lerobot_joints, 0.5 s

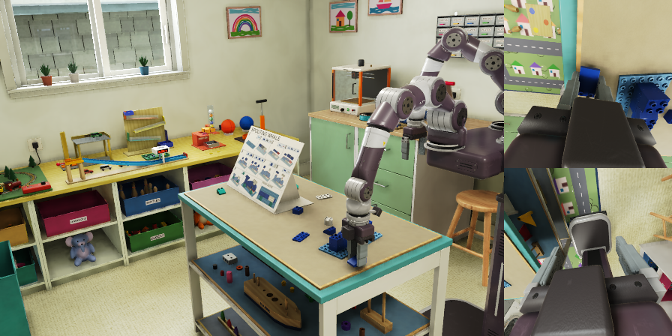R joints -30 27 20 114 0 20 31, 348 -21 165, 0 0 -100, 0 -100 0, 94. L joints 96 54 29 71 -1 26 -10, 16 630 36, -1 1 -100, 100 -9 -1, 31. Torso joints 741. Base. Camera -860 1507 731, 82 -49 -31, -53 -85 -5
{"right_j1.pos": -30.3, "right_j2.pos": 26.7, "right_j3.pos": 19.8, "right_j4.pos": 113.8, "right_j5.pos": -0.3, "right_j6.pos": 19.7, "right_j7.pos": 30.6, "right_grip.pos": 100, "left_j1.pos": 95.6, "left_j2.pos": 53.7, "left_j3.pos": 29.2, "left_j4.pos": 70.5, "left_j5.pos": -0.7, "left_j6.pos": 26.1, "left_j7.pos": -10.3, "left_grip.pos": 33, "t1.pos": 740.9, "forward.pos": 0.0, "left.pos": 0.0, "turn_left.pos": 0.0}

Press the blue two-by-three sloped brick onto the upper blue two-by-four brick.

{"right_j1.pos": -30.4, "right_j2.pos": 26.7, "right_j3.pos": 19.8, "right_j4.pos": 113.9, "right_j5.pos": -0.3, "right_j6.pos": 19.6, "right_j7.pos": 30.6, "right_grip.pos": 100, "left_j1.pos": 87.3, "left_j2.pos": 38.6, "left_j3.pos": 33.6, "left_j4.pos": 84.4, "left_j5.pos": -0.3, "left_j6.pos": 23.2, "left_j7.pos": 6.4, "left_grip.pos": 0, "t1.pos": 740.8, "forward.pos": 0.0, "left.pos": 0.0, "turn_left.pos": 0.0}
